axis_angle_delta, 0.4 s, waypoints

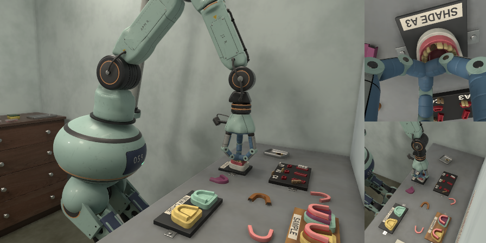R 397 -14 767, 1 0 -100, 82 57 1, 0, tips 0 -5 131, 6 3 131, -5 4 131. Base. Camera 464 -772 1008, -32 93 -16, 95 33 2

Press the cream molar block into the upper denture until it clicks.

position: -0.4 0.5 1.1; rotation: 0.19 0.19 0.96 2.5; thumb: 0.0 -0.3 -0.1; index: 0.0 0.1 -0.2; middle: -0.1 0.0 -0.2
base: 0.0 0.0 0.0
